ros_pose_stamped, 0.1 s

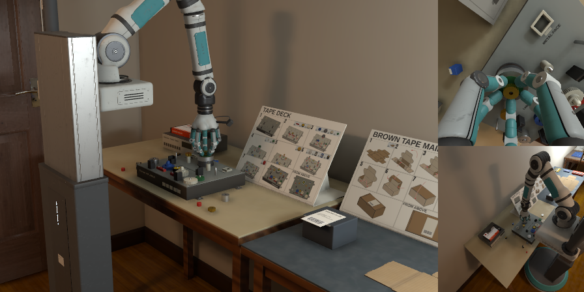R 426 -52 906, 0 0 -100, -95 30 0, 30, tips 0 -23 147, 22 -7 146, 14 19 146, -13 18 147, -22 -7 146. Base. Camera -816 -1682 1484, 60 75 -26, 78 -63 0
pose: {position: {x: 0.4260, y: -0.0521, z: 0.9063}, orientation: {x: 0.591, y: -0.806, z: 0.001, w: 0.001}}
gripper: {position: 0.0298}
thumb: {thumb_x: 0.0000, thumb_y: -0.0229, thumb_z: 0.1465}
index: {index_x: 0.0221, index_y: -0.0067, index_z: 0.1463}
middle: {middle_x: 0.0136, middle_y: 0.0188, middle_z: 0.1464}
ring: {ring_x: -0.0135, ring_y: 0.0181, ring_z: 0.1469}
little: {little_x: -0.0218, little_y: -0.0072, little_z: 0.1462}
base: {forward: 0.0000, left: 0.0000, turn_left: 0.000}

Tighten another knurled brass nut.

pose: {position: {x: 0.4261, y: -0.0521, z: 0.9064}, orientation: {x: 0.548, y: -0.836, z: 0.001, w: 0.002}}
gripper: {position: 0.0205}
thumb: {thumb_x: 0.0000, thumb_y: -0.0179, thumb_z: 0.1465}
index: {index_x: 0.0181, index_y: -0.0057, index_z: 0.1463}
middle: {middle_x: 0.0106, middle_y: 0.0148, middle_z: 0.1464}
ring: {ring_x: -0.0095, ring_y: 0.0141, ring_z: 0.1469}
little: {little_x: -0.0178, little_y: -0.0062, little_z: 0.1462}
